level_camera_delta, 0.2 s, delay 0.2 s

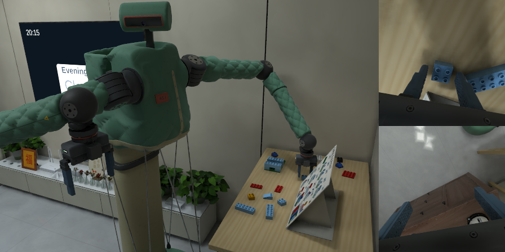R -275 432 760, 0 100 0, 65 0 76, 110. L 617 942 1632, 0 100 0, 97 0 -25, 48. Base. Camera 970, -1 35 94, 100 4 0

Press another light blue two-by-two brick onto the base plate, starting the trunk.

R500500501 L500510500500500500460
